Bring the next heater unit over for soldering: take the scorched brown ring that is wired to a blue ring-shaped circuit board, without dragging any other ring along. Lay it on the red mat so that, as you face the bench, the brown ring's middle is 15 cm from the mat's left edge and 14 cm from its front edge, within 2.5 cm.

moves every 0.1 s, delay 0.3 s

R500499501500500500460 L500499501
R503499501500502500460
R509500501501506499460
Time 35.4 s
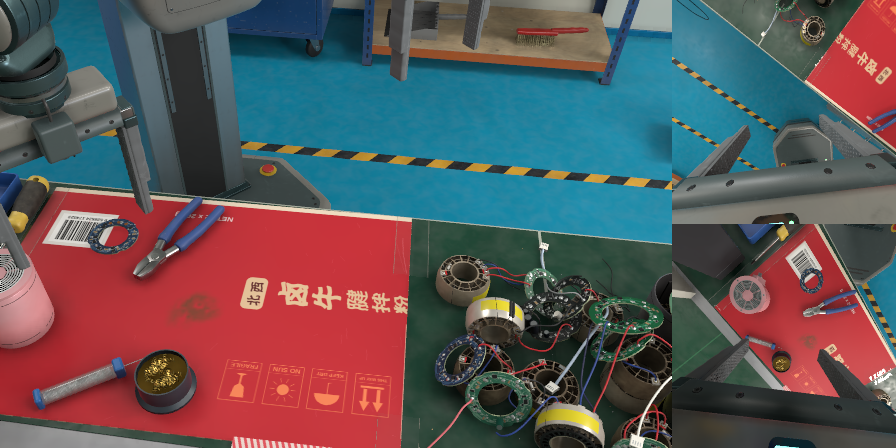C545 R432629372500600500580500560128e354574404 L535622450500600500421500439128e575567525

R516501500502511499486
R523502499503516498500
R528503498504520498500
R531503499504522498500
R533503498504523498500
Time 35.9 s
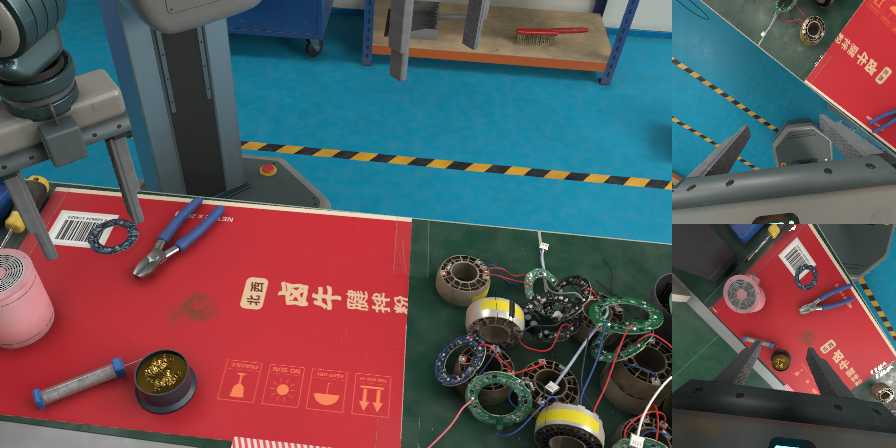C545 R436629371501600502586498552084e358574403 L535622450500600500421500439128e575566525

R534503498504523497500
R534504498504524497500 L500499502
R533504498504524497500e526500495
R534504497504524497500e527498496
R533504497504523497500
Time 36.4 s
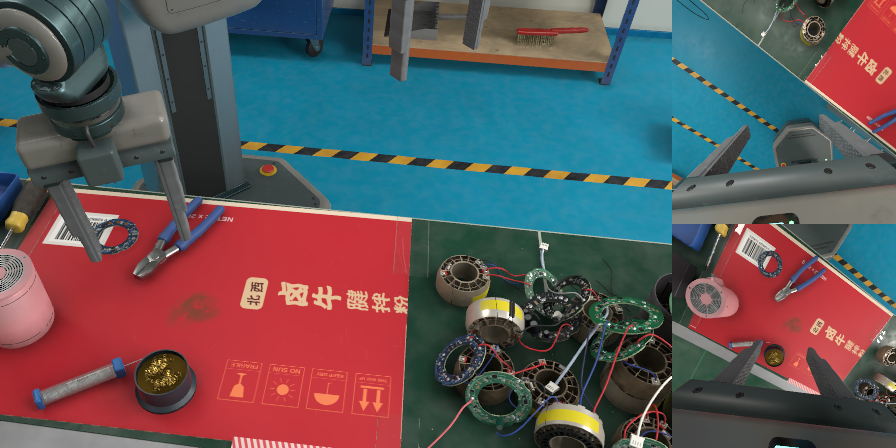C545 R450631370506600508597492521084e369574400 L535622450500600500421500439128e575566525

R534504497504523497500
R534503498504523497500
R534503497504524497500
R534503497504524497500
R533503497504524497500
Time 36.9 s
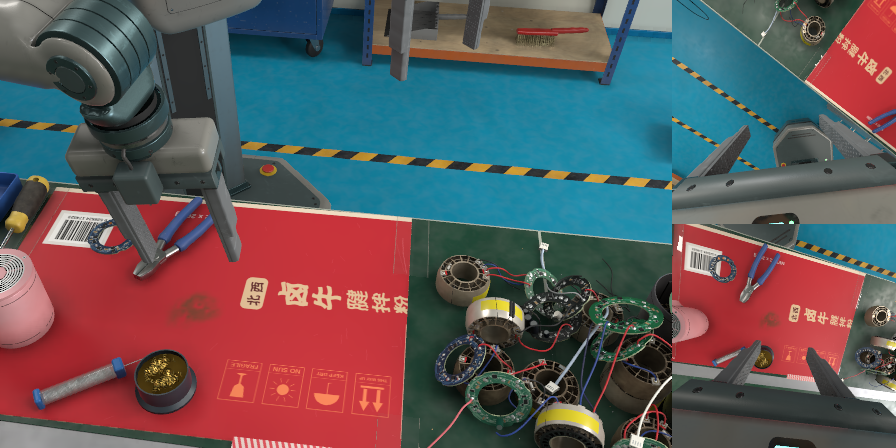C545 R463633368512599511599489490084e377573399 L535622451500600500421500439128e575566525

R534504497504523497500
R534504497504523497500
R534503497504523497500
R533503497504524497500
R533503496504524497500
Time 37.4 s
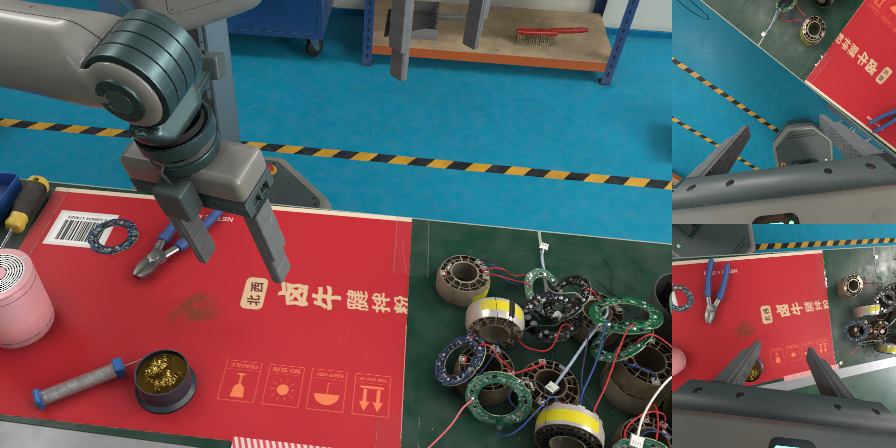C545 R477635366520597511589487456084e386574398 L535622450500600500421500439128e575566525

R534504496504524497500e527501501
R534504496504524497500
R534503496504523497500
R533503496504523497500
R533503495504523497500
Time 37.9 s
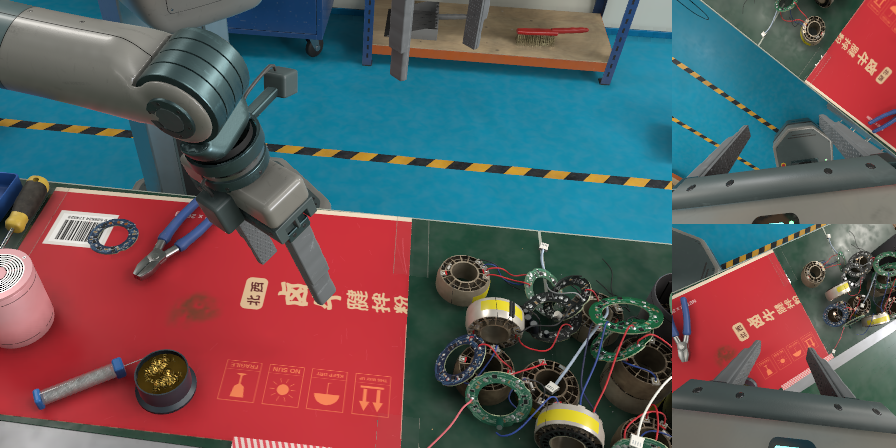C545 R491637364527596510568488428084e396575397 L535622450500600500421500439128e575566525

R533504496504524497500
R533504495504524498500
R533504496504524498500
R533503495504524497500
R532503496503524497500
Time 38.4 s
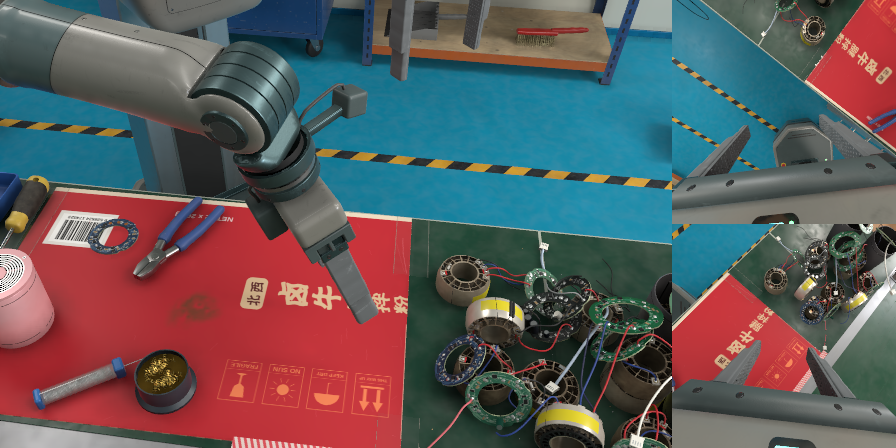C545 R505639362533594506539492408084e406576398 L536622451500600500421500439128e575566525

R531504495503523497500
R529507496504523497500
R528513496504520497500
R528521496503516498500
R524526497501510499500
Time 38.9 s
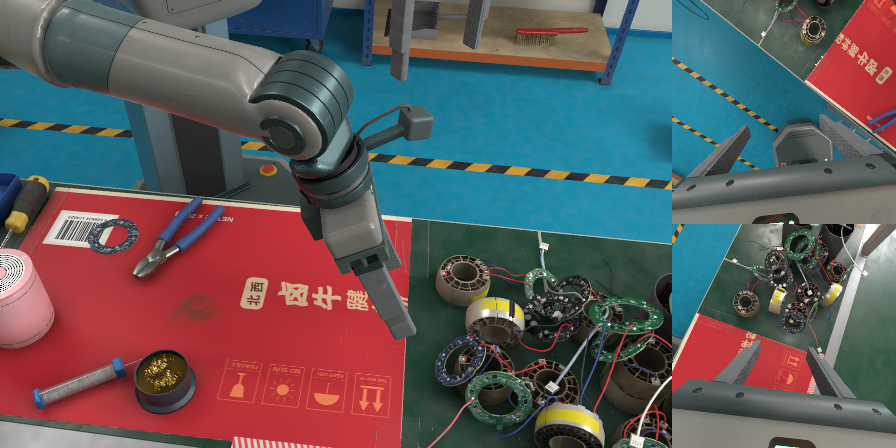C545 R520642359537593498502497400084e420577401 L536622451500600500421500439128e575566525

R518527498
R510521500
hold
R501503501
hold
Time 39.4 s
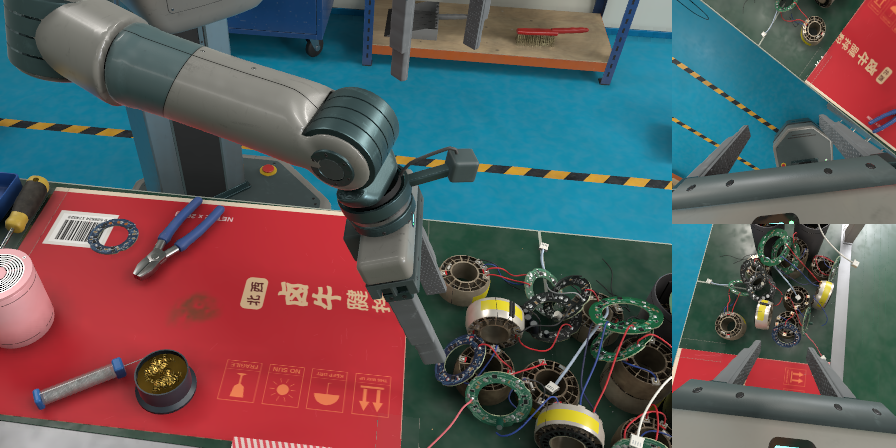C545 R529652357538592495487500401084e429584403 L536622451500600500421500439128e575566525

hold
hold
hold
hold
R498498502
hold
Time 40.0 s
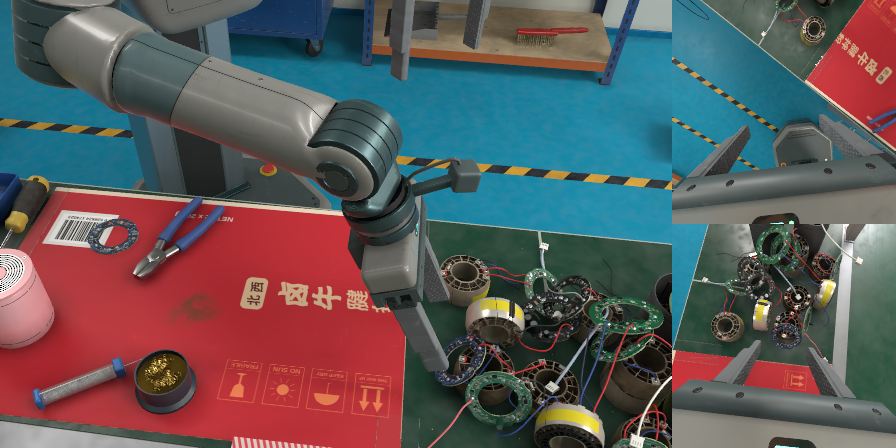C545 R530653357538592495487500401084e430584403 L536622451500600500421500439128e575566525

hold
R499498502
hold
hold
R499500501
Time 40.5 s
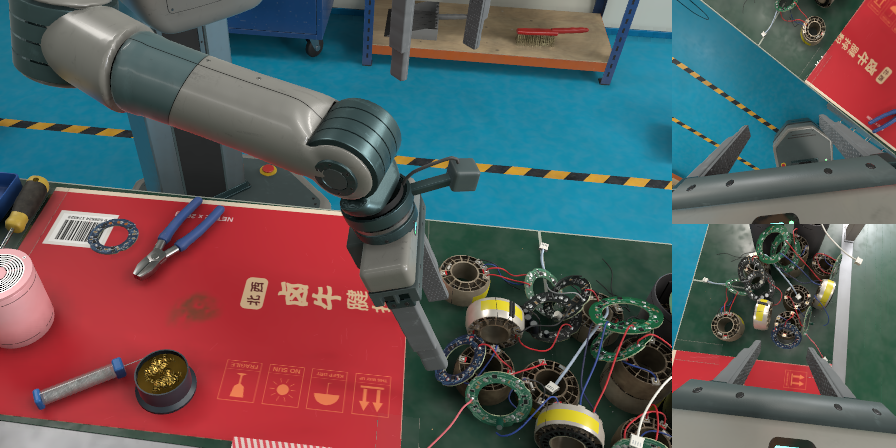C545 R530652358538592495487500401084e429584403 L536622451500600500421500439128e575566525

R501506500
R503513498
R507522498
R509526496500501499500
R510528498
R509526498
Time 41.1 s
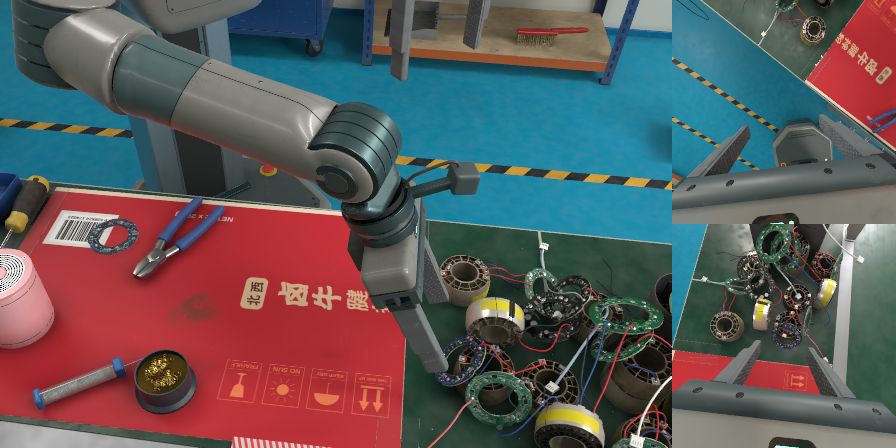C545 R530655357538592495487500401084e431587404 L536622451500600500421500439128e575566525

R507521500
R505515500
R503508501
hold
hold
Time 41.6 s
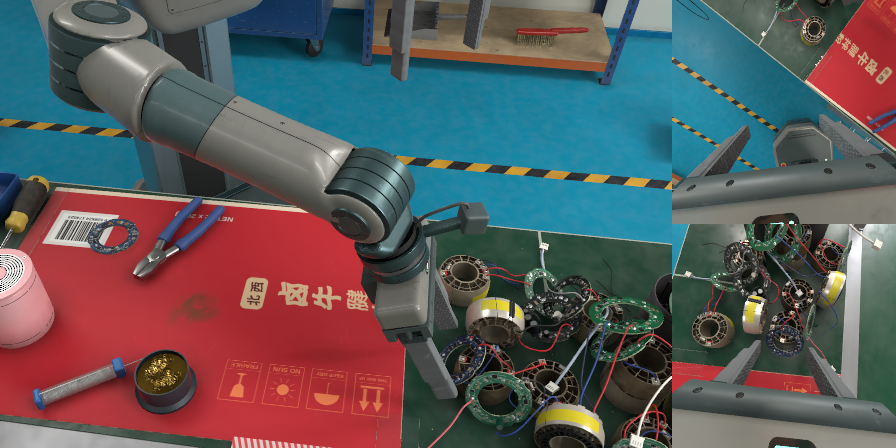C545 R534665356539592495486501401084e436593405 L536622451500600500421500439128e575566525

hold
R499498501500500500481
hold
hold
R499499502
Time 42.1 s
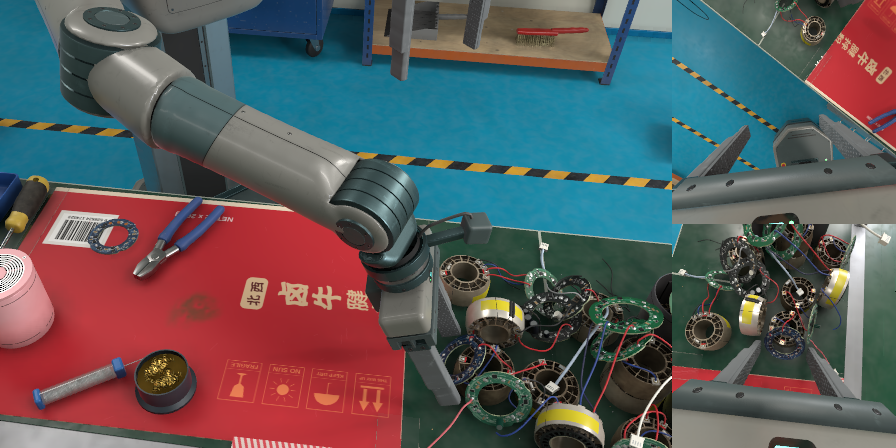C545 R535668356539592495486500401084e438595406 L536622451500600500421500439128e575566525

R498499502
R490498503
R481496503e481491491
R472492505e467485487
R468487507e465484486
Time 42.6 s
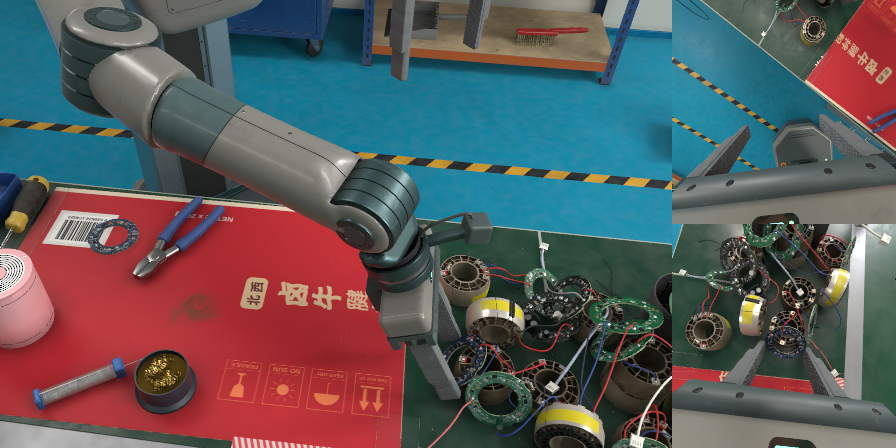C545 R535668356539592495486501401070e438595406 L536622451500600500421500439128e575566525

R467480510
R468474512
R472473512
R477477510
R486485507
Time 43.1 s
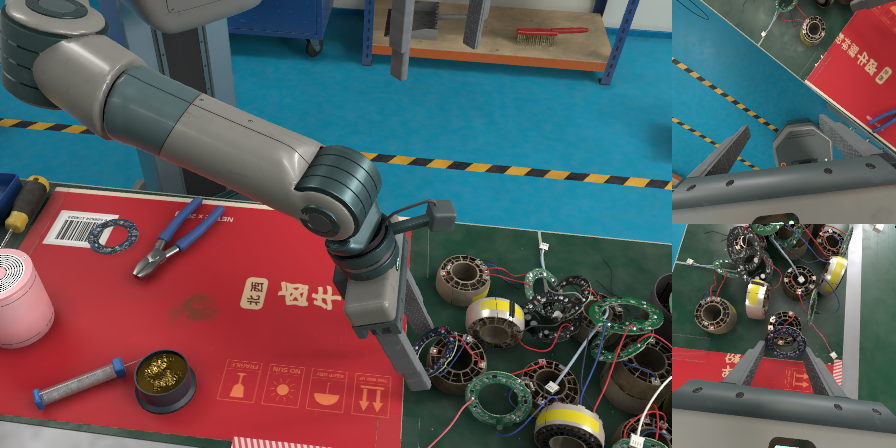C545 R525664358539592494486500401070e424588401 L536621451500600500421500439128e575566525

R493492504
hold
hold
hold
hold
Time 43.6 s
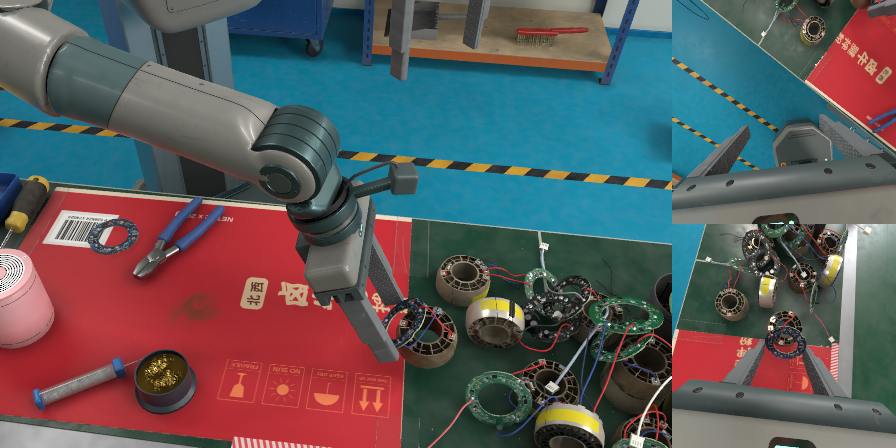C545 R517656361539592495486500401070e413582399 L536622451500600500421500439128e575566525

R491498509
R482499517
R469499529
R459498537
R452498544e449484498
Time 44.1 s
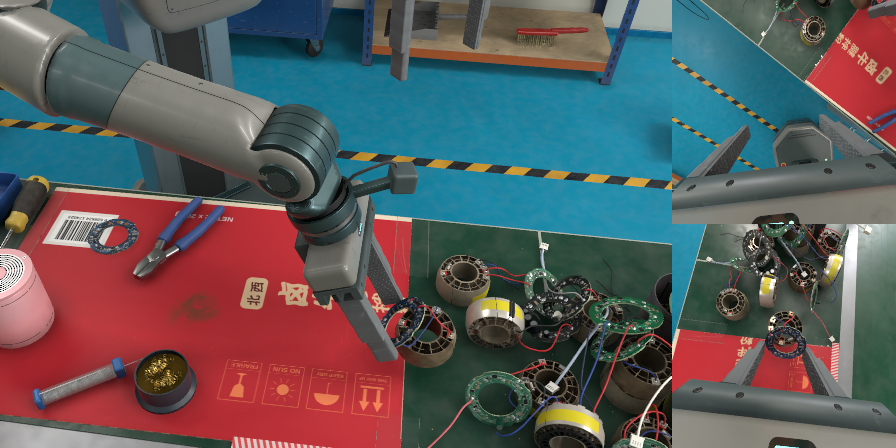C545 R516656361539592495486500401070e412581398 L536622451500600500421500439128e575566525

R448499547
R447500549500499501500
R447501549
R449504547e453494505
R453508543
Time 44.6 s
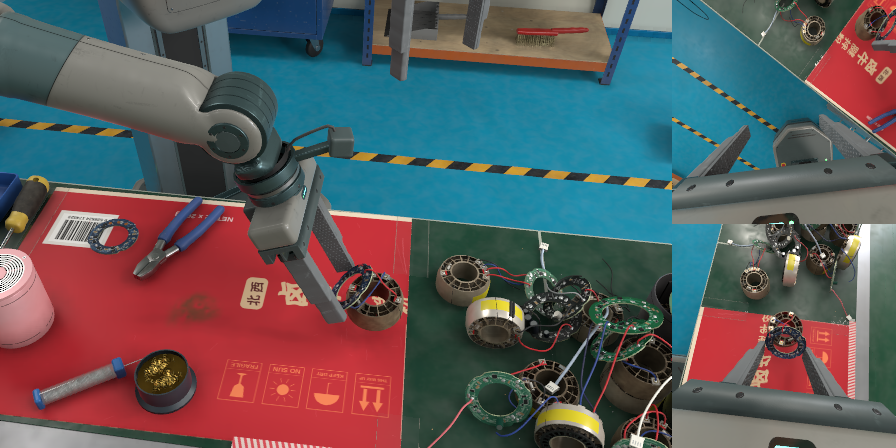C545 R498656378539592494486500401070e388574398 L535622451500600500421500439128e575566525

R467517531
R482525518
R494526507
R498521502
R500512501
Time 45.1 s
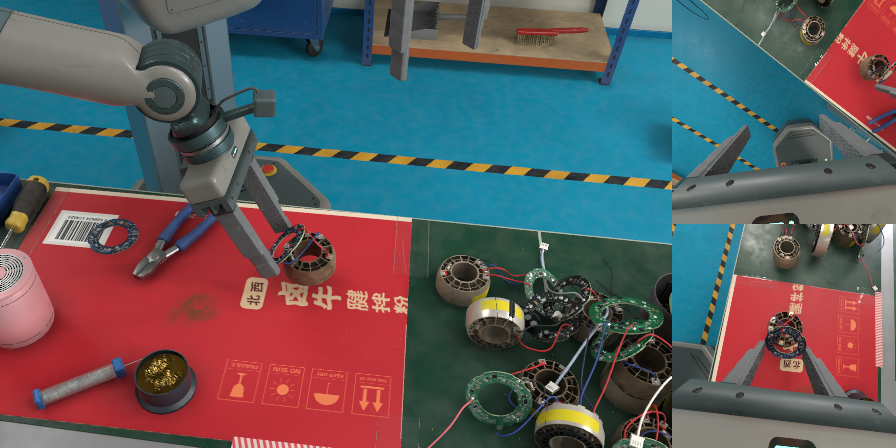C545 R480659394539592494487499401070e372573399 L535621451500600500421500439128e575567525

hold
hold
hold
hold
hold
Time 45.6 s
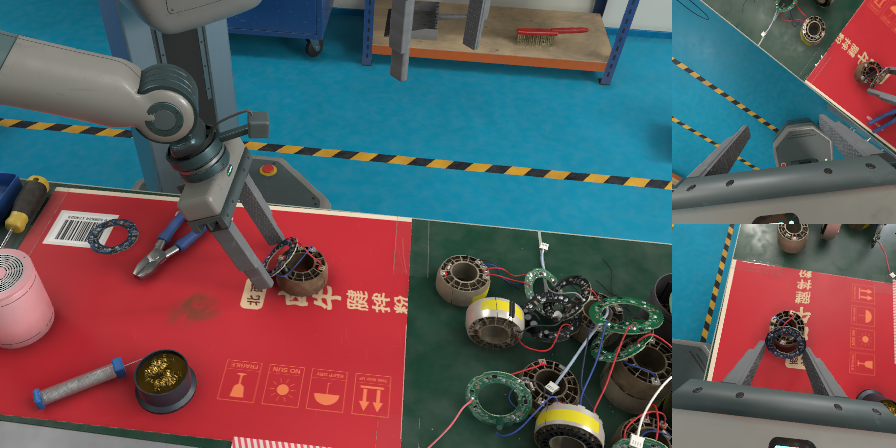C545 R479667396539592495487500401070e372577398 L535622450500600500421500439128e575567525

hold
hold
R501499501
hold
hold
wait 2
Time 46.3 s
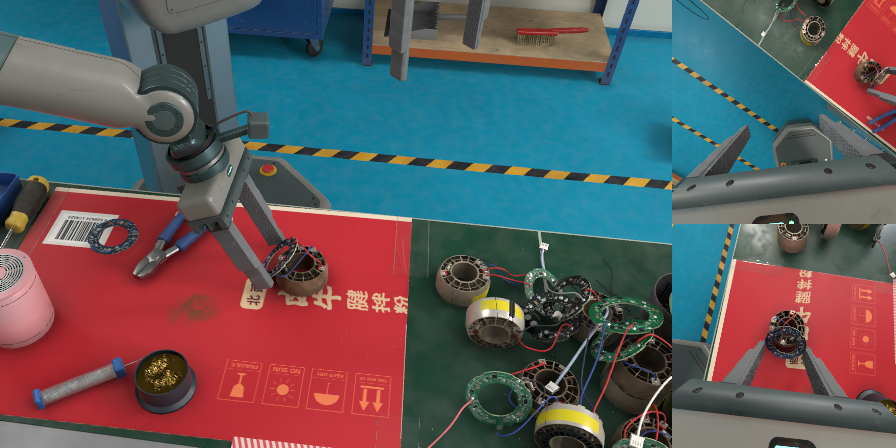C545 R479667396539592495487500401070e373577398 L535622450500600500421500439128e575567525

R500499501500500500520
hold
hold
hold
R498495501
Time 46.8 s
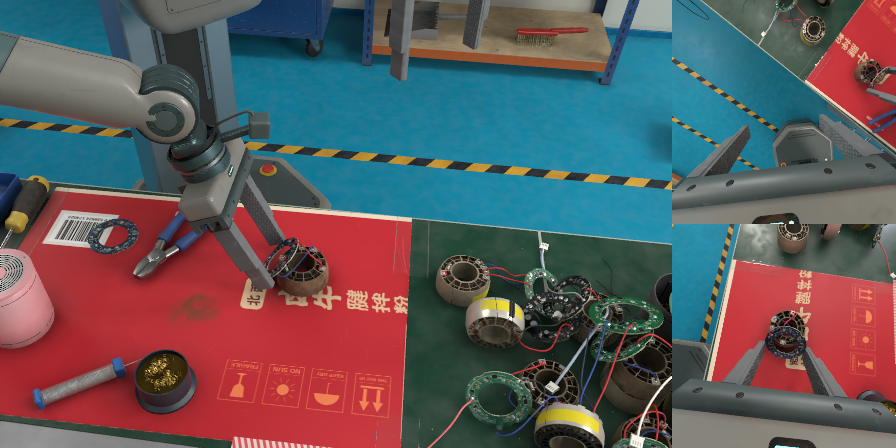C545 R479667395539592495487500401090e373577398 L535622451500600500421500439128e575567525

R494487502
R490476502e489490504
R487465502e484486506
R488458500e485483507
R491455498e487483507
R496457497e493483506
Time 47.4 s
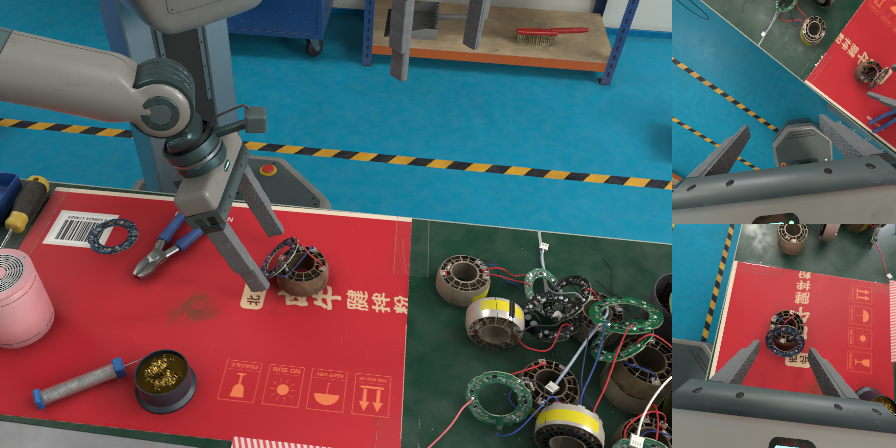C545 R478664396539592495487500401090e371576399 L536622450500600500421500439128e575567525

R499464497
R499475498
R499486499
hold
hold
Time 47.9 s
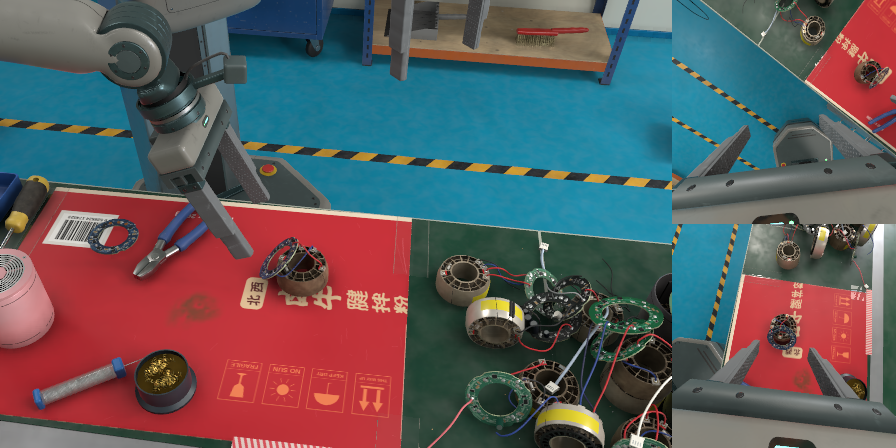C545 R474646394539592495487500401090e365568402 L535622451500600500421500439128e575566525

hold
hold
hold
hold
hold
hold
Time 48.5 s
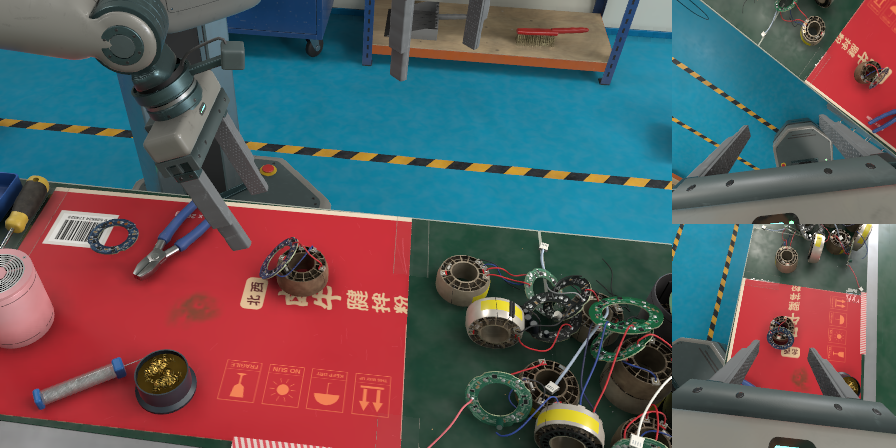C545 R474644394539592495487500401090e364567403 L535622450500600500421500439128e575566525

hold
hold
hold
hold
hold
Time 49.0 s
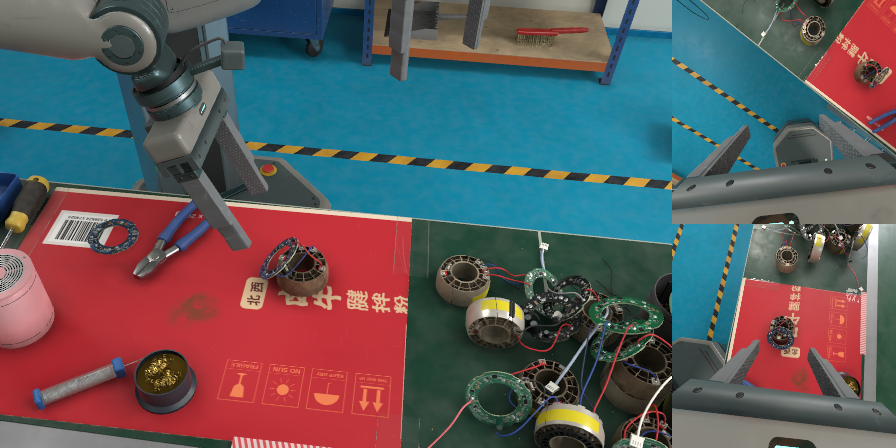C545 R474644394539592495487500401090e364567403 L535622450500600500421500439128e575566525

hold
hold
hold
hold
hold
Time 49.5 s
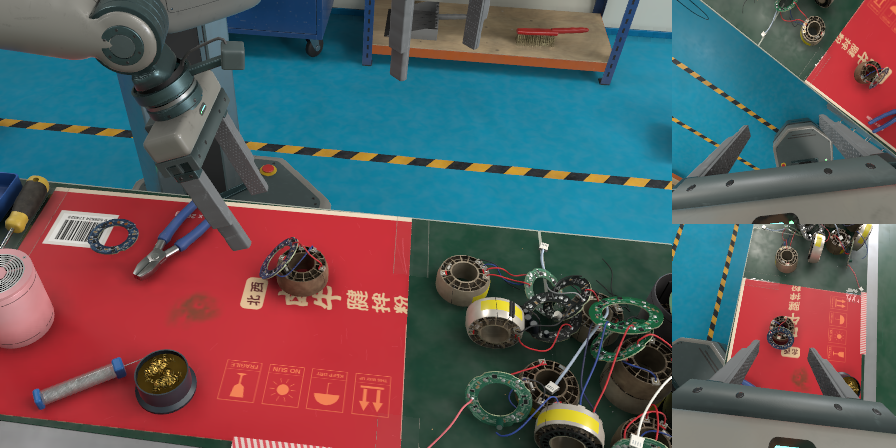C545 R474644394539592495487500401090e364567403 L535622450500600500421500439128e575566525

done
